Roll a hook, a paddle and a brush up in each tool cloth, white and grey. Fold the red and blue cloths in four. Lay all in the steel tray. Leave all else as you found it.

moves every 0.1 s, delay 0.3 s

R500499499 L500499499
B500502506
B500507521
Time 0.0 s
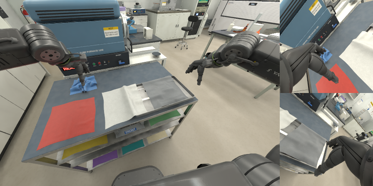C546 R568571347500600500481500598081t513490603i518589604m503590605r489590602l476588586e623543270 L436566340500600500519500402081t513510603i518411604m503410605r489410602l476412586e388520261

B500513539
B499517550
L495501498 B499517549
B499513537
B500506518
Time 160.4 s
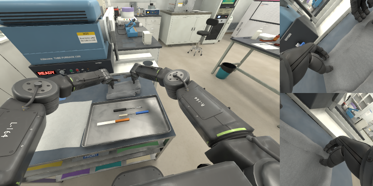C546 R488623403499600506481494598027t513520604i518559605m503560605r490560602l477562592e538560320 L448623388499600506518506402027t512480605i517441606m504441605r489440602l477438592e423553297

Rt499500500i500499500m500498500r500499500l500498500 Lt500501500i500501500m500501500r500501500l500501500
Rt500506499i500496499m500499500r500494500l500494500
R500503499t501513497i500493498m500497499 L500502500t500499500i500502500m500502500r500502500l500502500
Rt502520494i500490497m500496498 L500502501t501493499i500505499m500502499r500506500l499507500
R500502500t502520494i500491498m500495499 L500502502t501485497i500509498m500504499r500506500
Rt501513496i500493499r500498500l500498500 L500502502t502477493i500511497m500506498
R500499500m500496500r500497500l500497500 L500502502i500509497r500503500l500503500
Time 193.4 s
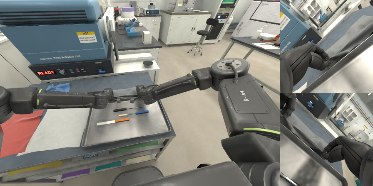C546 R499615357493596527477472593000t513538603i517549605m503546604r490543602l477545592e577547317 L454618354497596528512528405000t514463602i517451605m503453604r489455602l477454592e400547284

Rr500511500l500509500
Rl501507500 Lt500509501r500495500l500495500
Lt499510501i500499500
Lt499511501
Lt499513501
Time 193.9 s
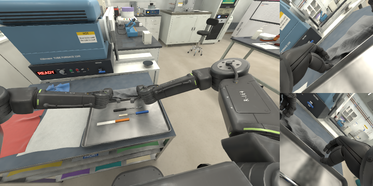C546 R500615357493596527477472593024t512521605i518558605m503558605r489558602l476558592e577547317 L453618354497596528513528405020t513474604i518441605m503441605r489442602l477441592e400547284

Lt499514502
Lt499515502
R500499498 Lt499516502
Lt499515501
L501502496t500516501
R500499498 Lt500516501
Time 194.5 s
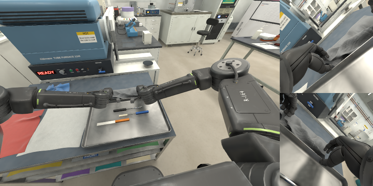C546 R500615357493596527477472593028t512519605i518560605m503559605r489560602l477562592e577547316 L453618355496596527513528405024t513477604i518440605m503441605r489440602l477439592e400547284

Lt500517501
R501499497 L501502496t500517500
Lt500518500
R501497498499500499500t500498500i500502500m500502500r500502500l500502500 L501499496499500500500t500520500i500498500m500498500r500498500l500498500
R501492500497500499500 L500494496497500500500t500520500
R501488501496500499500t500496500i500504500m500504500r500503500l500504500 L500489497495500499500t500521499i500496500m500496500r500496500l500496500
R502485502495500499500 L499485498495500499500t501515499
R502484502494500498500t500496500i500504500m500504500r500504500l500504500 L499482499494500499500t501512499i500496500m500496500r500496500l500496499
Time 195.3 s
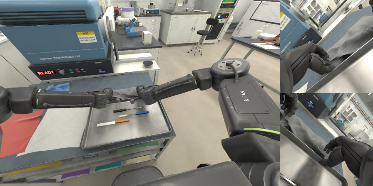C546 R500615356493596527477473593029t512519605i518560605m503560605r489561602l477562592e577547316 L453618354496596527513527405028t512481604i518440605m503440605r489440602l477438592e400547284

R503483502494500498500 L498482499494500499500t501507499i500498500
R507483505493500498500t500496500i500504500m500504500r500504500l500504500e503483497 L493480499493500499500t500507499i500495500m500495500r500495500l500495500e500480496
R515483512492500498500t501496500i500504500m500504500r500504500l500504500e509482494 L483480500492500499500t500495500l500497500
R522482519490500498500t501496500i500504500m500504500r500504500l500504500 L474478501490500499500t500493501i500494500m500494500r500494500l500494500
R528482523490500498500t500495500i500505500m500505500r500505500l500504500 L468477502489500499500t500492501
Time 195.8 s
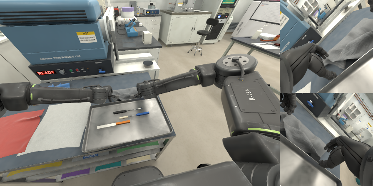C546 R500611357495598521477478595038t512514605i518565605m503565605r489565602l477567592e578543316 L453614354497598521513521403052t513500604i518435606m503435605r489435602l477433592e400543283

R530482526489500498500t500496500 L467477502489500498500t500499501i500494500m500494500r500494500l500495499
R531482526490500498500t500494500i500505500m500506500r500506500l500504499 L466477502489500498500
R526485522491500498500 L471480501491500498500
R517489514 Ll500499500
hold
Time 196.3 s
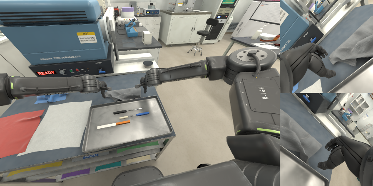C546 R508605363498600508476492597052t513507605i518572605m503572605r489572602l476574592e583537313 L444606354499600508513508401056t513496604i518427606m503427605r489427602l477425591e396535278

hold
hold
hold
hold
L500499499
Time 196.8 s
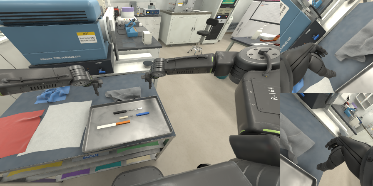C546 R515601369500600500476500597060t513503605i518575605m503576605r489576602l476577591e585536311 L437601354501600500513500401060t513497605i518425606m503425605r489424602l477423591e394533275

hold
R500500500
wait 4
L510504505500501501500i500499500m500499500r501499500l500499500
L520509511500502501500t500501500i500498500m500498500r501498500l500498499
L529513516500503500500r500498500
L534514518500503500500t500502500i500498500m500498500r500498500e528507527
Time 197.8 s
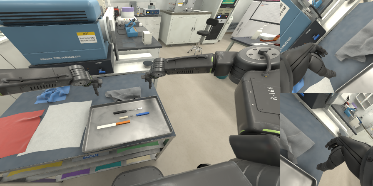C546 R515601369500600500476500597060t513503605i518575605m503576605r489576602l476577591e585536311 L437601354501600500513500401060t513497605i518425606m503425605r489424602l477423591e394533275

L535514518500503500500e530508527
L535514518501503500500t500502500m500498500r500498500l499496499e531508526
L535514518501503500500i500499500m500499500
L535514518501503500500t500501500i500498500m500498500
L535515519500504500500m500499500r500499500l500498499
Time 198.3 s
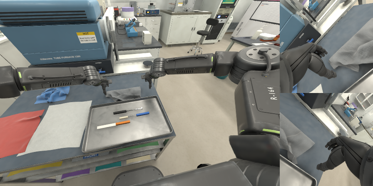C546 R515601369500600500476500597060t513503605i518575605m503576605r489576602l476577591e585536311 L446605360500600499510499401064t513499605i518422606m503422605r490422602l477424591e401535283

L533515518
L524514513
L514513507
L506512502501501499500
L501513499
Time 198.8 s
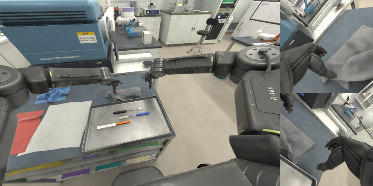C546 R515601369500600500476500597060t513503605i518575605m503576605r489576602l476577591e585536311 L460611368500600499506499400068t513501605i518420606m503420605r490420602l477419589e413539291

L500513499
L500513499
L500512499e505505503
L500512498e505505503
L500512499e505506503
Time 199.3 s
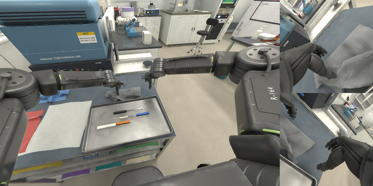C546 R515601369500600500476500597060t513503605i518575605m503576605r489576602l476577591e585536311 L463616369500600500505500400068t513501605i518420606m503420605r490420602l477419589e416543294

L499512498
L499509499
hold
hold
hold
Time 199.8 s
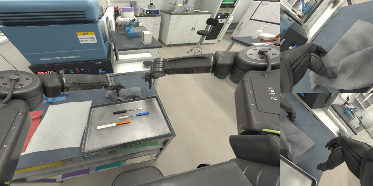C546 R515601369500600500476500597060t513503605i518575605m503576605r489576602l476577591e585536311 L463622369500600500504500400068t513501605i518420606m503420605r490420602l477419589e417545294

hold
Lt500499500i500501500m500502500r500503500l500509502
Lt500493500i500507500m500508500r500508500l500515502
Lt500489500i500511500m500512500r500512500l500517502
Lt500490500i500510500m500512500r500512500l500514501
Lt500490500i500510500m500512500r500512500l500506500
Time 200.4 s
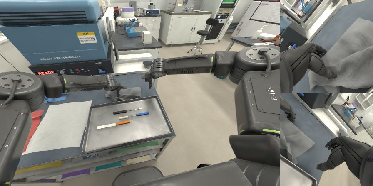C546 R515601369500600500476500597060t513503605i518575605m503576605r489576602l476577591e585536311 L463623369500600500504500400066t513500605i518421606m503422605r490422602l477425591e417546294

Lt500490500i500511500m500512500r500512500l500505500
Lt500490500i500512500m500506500r500505500
Lt500502499i500507499m500507499r500505500
Lt500501499i500503499m500503499r500505500l500502500
Lt500494499i500505499m500504499r500506500l500502500
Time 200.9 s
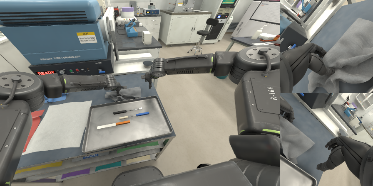C546 R515601369500600500476500597060t513503605i518575605m503576605r489576602l476577591e585536311 L463623369500600500504500400041t513490605i518436606m503438606r489440603l477441592e417546294

Lt500488499i500506499m500503499
Lt500484499i499508499m500505499r500504499l500502500
hold
Li500508498
Lt500484498i500509498m501505498l500502500
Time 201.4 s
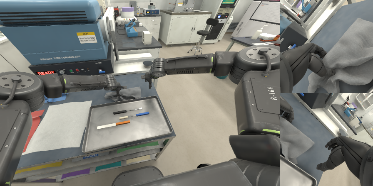C546 R515601369500600500476500597060t513503605i518575605m503576605r489576602l476577591e585536311 L463623369500600500504500400040t513493604i518440606m503441606r489443603l477444592e417546294

hold
hold
hold
hold
hold
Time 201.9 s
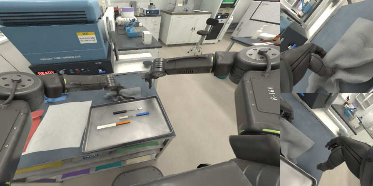C546 R515601369500600500476500597060t513503605i518575605m503576605r489576602l476577591e585536311 L463623369500600500504500400038t514492604i518441606m503442606r489444603l477447592e417546294

Lm500505499
Lt500483498i500509498
L500498499t500479497i500511497m500506498
L500496499t500478497i500512497r501504499
L500495499
L500494499m500506498
L500494500m500506498l500501500
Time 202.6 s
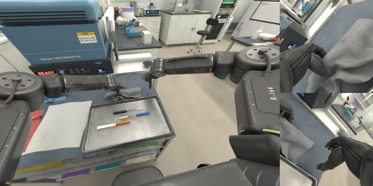C546 R515601369500600500476500597060t513503605i518575605m503576605r489576602l476577591e585536311 L463623369500600500504500400037t514491604i518441605m503443605r489443603l477447592e417546294

L500494500t500490498i499507499m500506500r500502499l500505500
L499494500t500494498i499506499
L499494500t500499500i500504500m500504500l500505500
L499492500t499505502i500501501m500502501r500499501l500505500
L499490501t499508502i500499501r500498501
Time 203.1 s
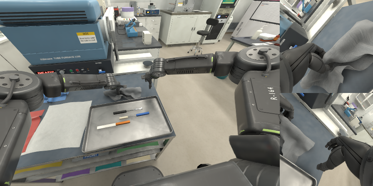C546 R515601369500600500476500597060t513503605i518575605m503576605r489576602l476577591e585536311 L463621370500600500504500400011t514474603i517450604m503449604r490448602l477450592e417546294

L499487501t499505501i500500501m500501501l500503500
L499486502t500501500i500502500m500502500l500503500
L499486502
L500487502t500498500
L500490501
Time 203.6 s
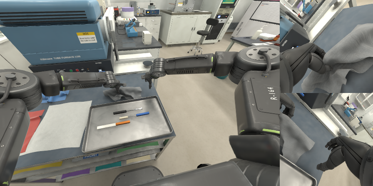C546 R515601369500600500476500597060t513503605i518575605m503576605r489576602l476577591e585536311 L463618370500600500504500400015t513480604i517451605m503452606r490446602l477456592e417544294

L500493500
Li500502500
hold
Lt500497500m500502500
Ll500501500
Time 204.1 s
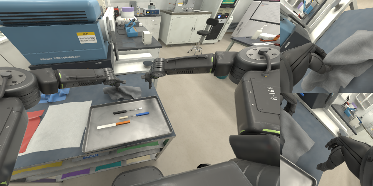C546 R515601369500600500476500597060t513503605i518575605m503576605r489576602l476577591e585536311 L463614371500600500504500400015t513480605i517452605m503453605r490446602l477458592e417543294

R499500499t500499500i500502500m500501500r500501500l500502499 Li500503499
R492504503500499500500 Lt500496499m500503499l500502500
R484510507500497500500t500498500i500502500m500502500r501502500l500502499
R476515510500495500500t500498500l500503499
R472517512500494500500t500498500i500502500m500502500r500502500l500504498e472509513
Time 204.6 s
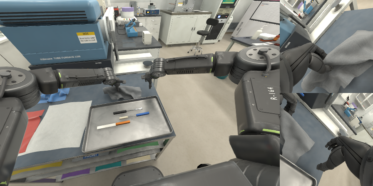C546 R515601369500600500476500597061t513503605i518576605m503576605r489577602l477577591e585536311 L463614371500600500504500400015t513480605i517452606m503454606r490446602l477458592e417542294

R471518512500494500500t500498500m500502500e469509513
R471518512501494500500t500498500i500502500m500502500r500502500l500503499
R471518513501495500500t500498500i500502500m500502500r500502500
R472518512501495500500l499503499
R479516509
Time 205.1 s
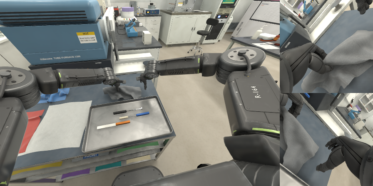C546 R506607374500600499470501595066t513500605i518579605m503579605r489579602l477578591e577538315 L463614371500600500504500400014t513481605i518453606m503455606r490446602l477459592e417542294

R486514505
R493511501l500501500
R497510499
R498510499
R499510499500499500500
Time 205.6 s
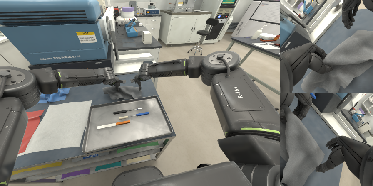C546 R498613377500600500465500594070t513498605i518580605m503580605r489581603l476581589e567543319 L463613371500600500504500400014t513481605i518453606m503455606r490446602l477459592e417542293

R499511499
R499510498
R499510498
R499510498
R499510499
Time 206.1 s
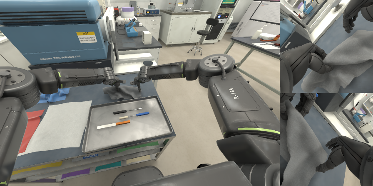C546 R497618378500600500464500593070t512498605i518580605m503580605r489581603l477580590e566545319 L463613371500600500504500400014t513481605i518453606m503455606r490446602l477459592e417542294

R499510499
R499507499
hold
hold
hold
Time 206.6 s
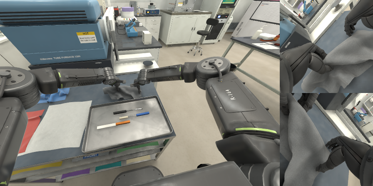C546 R496622378500600500464500593070t512498605i518580605m503580605r489581603l477580590e565548320 L463613371500600500504500400014t513481605i518453606m503455606r490446602l477459592e417542294

hold
Rt500504500i500494500m500495500r500496500l500495502
hold
Rt500504500i500494500m500495500r500496500l500495502
Rt500504500i500494500m500495500r500496500l500495501
Rt500504500i500494500m500495500r500496500l500495500
Rt500504500i500494500m500495500r500496500
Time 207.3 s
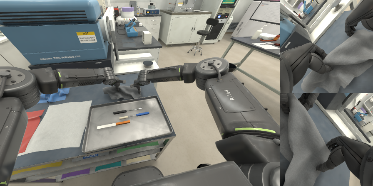C546 R496623378500600500464500593065t513500605i518577605m503578605r490579602l477578591e565549320 L463613371500600500504500400014t513481605i518453606m503455606r490446602l477460592e417542294

Rt500504500i500495500m500495500r500496500l500497499
Rt500504500i500495500m500495500r500495500l500495500
Rt500504500i500495500m500495500r500495500l500495500
Rt500504500i500495500m500495500r500495500l500494500
Rt500504500i500495500m500495500r500495500l500495500
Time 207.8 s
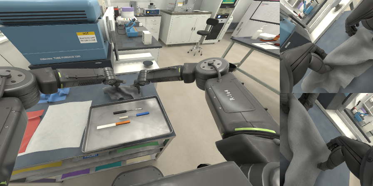C546 R496623378500600500464500593049t513506605i518567605m503570606r490572602l477570592e565549320 L463613371500600500504500400014t513481605i518453606m503455606r490446602l477460592e417542294

Rt500505500i500495500m500495500r500495500l500495500
Rt500505500i500496500m500494500r500495500l500495500
Rt500505500i500495500m500494500r500494500l500495500
Rt500505500i500495500m500494500r500494500l500495500
Rt500506500i500495500m500494500r500494500l500495500
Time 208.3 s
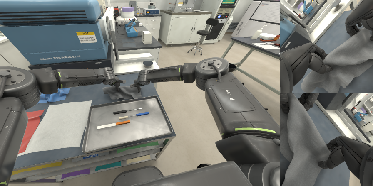C546 R496623378500600500464500593037t513511605i518560605m503562606r490565603l477562592e565549320 L463613371500600500504500400014t513481605i518453606m503455606r490446602l477460592e417542294

Rt500506500i500495500m500494500r500494500l500495500
Rt500506500i500495500m500494500r500494500l500495500
Rt500507500i500495500m500494500r500494500l500495500
Rt500507500i500494500m500494500r500494500l500495500
Rt500508500i500494500m500494500r500494500l500495500
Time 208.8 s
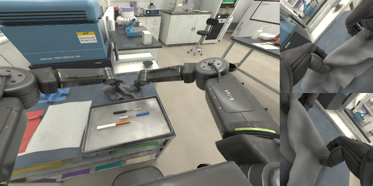C546 R496622378500600500464500593021t513519605i518553605m503552606r490555603l477553592e565549320 L463613371500600500504500400014t513481605i518453606m503455606r490446602l477460592e417542294

Rt500509499i500493499m500494499r500494499l500495500
Rt500510499i500492499m500493499r500494499l501495500
Rt500510499i500492498m500493499r500494500l501495500
Rt501504499r500495500
Rt501510497i499494498r500496500
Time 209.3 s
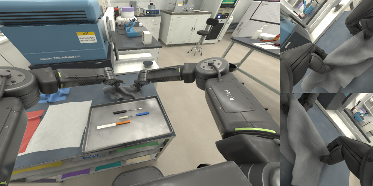C546 R496622378500600500464500593008t512525606i518546606m503545606r490546602l476545592e565549320 L463613371500600500504500400014t513481605i518453606m503455606r490446602l477460592e417542294

Rt502516495i498492497m501494496l500499500
Rt502520494i498490496m501493496
hold
hold
hold
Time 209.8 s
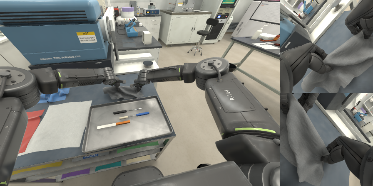C546 R496622378500600500464500593003t512527606i519544606m502542607r489538602l477540592e565549320 L463613371500600500504500400014t513481605i518453606m503455606r490446602l477459592e417542294

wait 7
R501499499
R500497499
R500495499
R500494500
R500493500e498496500
R500492500e498495500
R500490500e498494500
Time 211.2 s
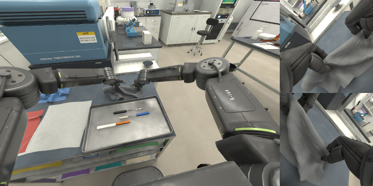C546 R496622378500600500464500593001t512529605i518543606m502543607r489538602l477540592e565548320 L463613371500600500504500400014t513481605i518453606m503455606r490446602l477459592e417542294

R500489499e499495500
R500488499e500493499
R500487499
R500486499
R500487498
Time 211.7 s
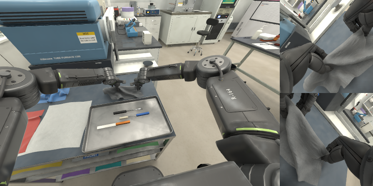C546 R496619378500600500464500593001t511529605i518543606m502543607r489538602l477540592e565546320 L463614371500600500504500400014t513481605i518453606m503455606r490446602l477459592e417542294

R500490498
hold
hold
hold
hold
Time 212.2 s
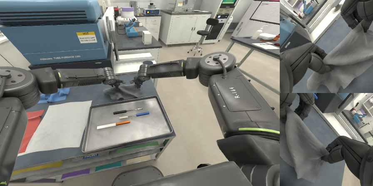C546 R496615378500600500464500593001t511529605i518543606m502542607r489538602l477540592e565544319 L463613371501600500504500400014t513481605i518453606m503455606r490446602l477459592e417542294

R500495501 L500495501
R499491503 L499491503
R499488504 L499488505
R499486505 L499487505
R499486505 L499486505
R499486505 L499486506
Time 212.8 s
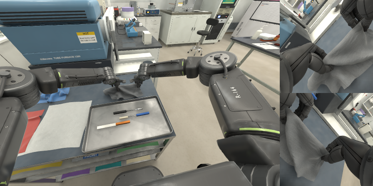C546 R496613378500600500464500593001t511529605i518543606m502542607r489538602l477540592e565543319 L462613372501600500505500400014t513481605i518453606m503455606r490446602l477459592e417542294

R499486505 L498486506
R499486505 L498486506e506495502
R499485507 L498486507
R498485508 L498485508
R498485509 L498485508
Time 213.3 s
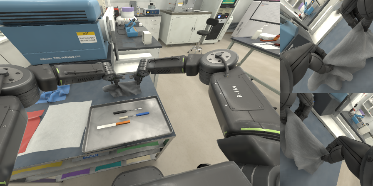C546 R496608381500600500464500593001t511529605i518543606m502542607r489538602l477540592e565541319 L462608374501600500504500400014t512481605i518453606m503455606r490446602l477459592e418541294

R498486509 L498485509
R498486509 L498486509
R498486509 L498486509
R499489506 L499490506
hold
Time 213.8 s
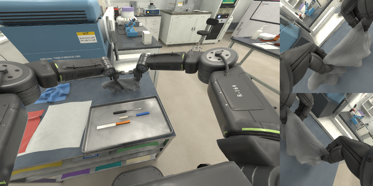C546 R495603384500600500464500593001t512529605i518543606m502542607r489538602l477540592e563540319 L461603377501600500504500400014t512481605i518453606m503455606r490446602l477459592e419539294

hold
L500498499
hold
hold
hold
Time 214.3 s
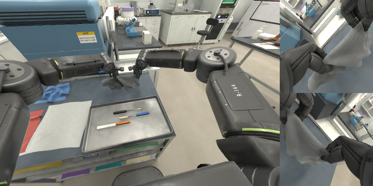C546 R495599387500600500464500593001t512529605i518543606m502542607r489538602l477540592e562540319 L461599380500600500504500400014t512481605i518453606m503455606r490446602l477459592e421538294

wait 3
R499499505506500502500 L499499505506500501500
R498499511512500505500e501500500 L497499511512500501500
R497500516517500506500e502503500 L496499515518500501500
R497500517518500507500e502506501 L496500517520500501500
R497500517519500508500e503512502 L496500517521500501500
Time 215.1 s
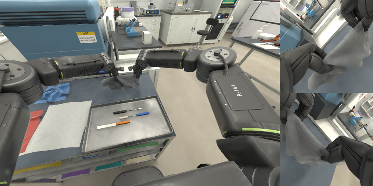C546 R495599388500600502464498593001t512529605i518543606m502542607r489538602l477540592e562540319 L461599381500600502505502400014t512481605i518453606m503455606r490446602l477459592e421538294

R497500518519500508500e503516502 L497500518521500501500
R497500518520500508500e503519502 L497500518521500501500
R496501516519500507500e502523502 L497500517520500501500
R497503509514500506500 L498503509515500500500
R499507501 L500506502
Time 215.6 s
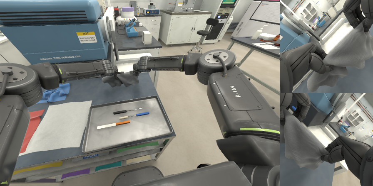C546 R493600396491596526466473590001t512530605i518543606m502542607r489538602l477540592e563542319 L459599389499596528505528404014t513481605i518453606m503455606r490446602l477459592e419540294

R500509495 L501509495e498509500
R502511492 L502511492e499506500
R502512491 L501512491
R502512491 L501512490
R502510489 L502510488
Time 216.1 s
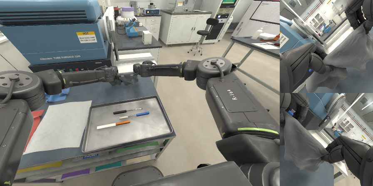C546 R492601399485591539468458585001t512530605i518543606m502543607r489538602l477540592e565548319 L459601392498591542504542409014t512481605i518453605m503455606r490446602l477459592e418546294

R502509486 L502508486
R503508484 L503507484
R503507483 L503507483
R503508483 L503508483
R503508483 L503508483
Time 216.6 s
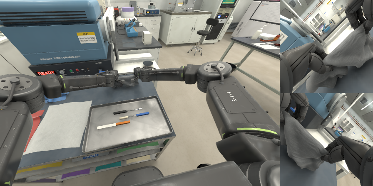C546 R493606396485591539468458585001t512530605i518543606m502543607r489538602l477540592e568552319 L459606389498591542505542410014t512481605i518453605m503455606r490446602l477459592e416548294

R503508483 L503508483
R503507483 L503507483
R503507483499500499500 L503507483499500500500e498500499
R503507484498500499500e504500499 L503506484497500500500e498499499
R503507485497500499500 L503506485496500500500e500498500
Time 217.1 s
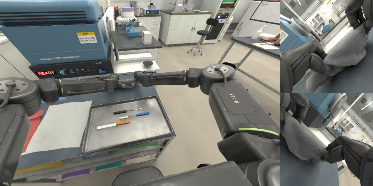C546 R494610389485591540468458585001t512530605i518543606m502543607r489538602l477540592e571554318 L460609382498591542504542410014t512481605i518453605m503455606r490446602l477459592e413550293

R502506486496500499500 L502505486496500500500e498499499
R502506486496499498500 L502506486496500500500e498500499
R502506486496499498500 L502506486496500500500e498500499
R503506486496500498500 L502507486496500500500e500499500
R503506486496500498500 L503506486495500500500
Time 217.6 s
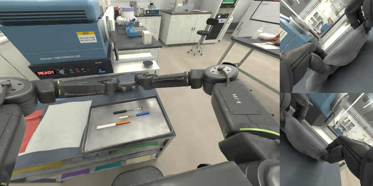C546 R495612384486592537468461586001t512530605i518543606m502543607r489538602l477540592e574554318 L461612377498592539504539408014t512481605i518453605m503455606r490446602l477459592e412549292

R503506487494500498500 L502505487494500500500
R502505488492500497500 L502504487491500499500
R502505488491500497500 L502504488490500499500
R501504488490500496500 L502504488489500499500
R502504488490500496500 L502504489489500500500
